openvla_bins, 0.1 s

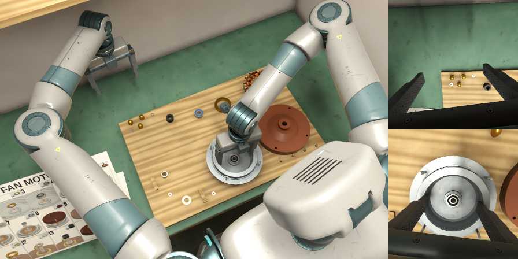R 136 88 1157, 3 45 89, 94 -32 13, 103. L -259 -160 1157, 2 46 89, 87 -46 21, 128. Base. Camera 1128, -3 -45 -89

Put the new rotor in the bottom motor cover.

128 128 128 128 128 128 185 128 128 128 128 128 128 255 128 128 128
